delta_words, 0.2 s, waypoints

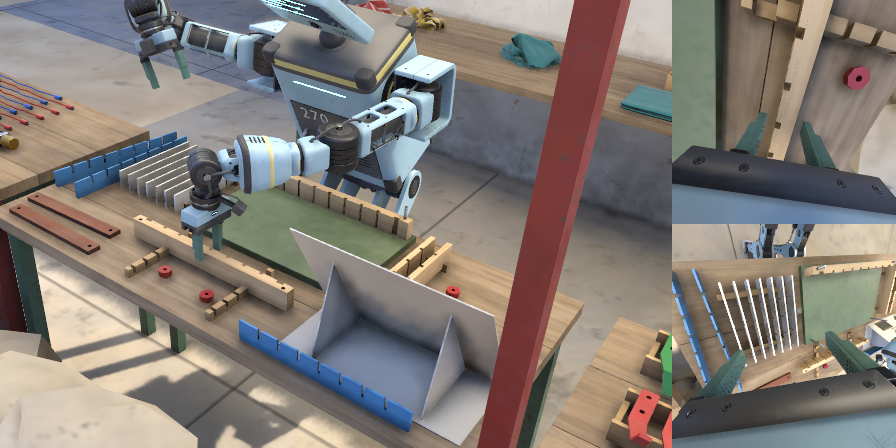R -407 691 1876, 35 90 -25, 79 -43 -44, 110. L -243 922 1406, 0 100 0, -58 0 -82, 48. Base. Camera 960, 3 51 86, 100 -5 0

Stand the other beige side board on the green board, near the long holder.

R right 0 L down 13 tipaway 0 B500500500
